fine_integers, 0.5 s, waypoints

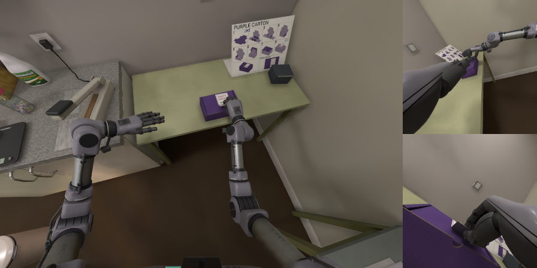R 691 -140 877, 73 16 -66, 64 15 75, 3, tips 15 36 123, 21 54 125, 5 55 125, -11 55 121, -29 52 109. L 468 244 946, 1 -31 -95, -59 77 -26, 28, tips 56 -103 74, 30 -143 97, 5 -150 106, -20 -145 98, -44 -122 85. Base. Head 0 66. Camera 219 0 1511, 41 0 -91, 0 -100 0
69076,-13996,87682,15321,19343,8693,338,1464,3573,12342,2100,5360,12478,500,5462,12483,-1147,5478,12066,-2908,5189,10906,46789,24370,94593,9392,-28700,4630,2805,5588,-10346,7441,3025,-14289,9725,500,-15013,10622,-2010,-14469,9755,-4433,-12231,8517,0,0,0,-6,11509

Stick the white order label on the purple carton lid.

69267,-13974,87758,17070,21371,5953,4731,1523,869,12304,2259,7177,12576,500,7151,12582,-1303,7198,12193,-3326,7190,10912,46855,24409,94616,9357,-28737,4634,2802,5594,-10383,7454,2967,-14172,9846,500,-15325,10214,-2033,-14485,9752,-4414,-12154,8572,35,-46,-3,-11,11511
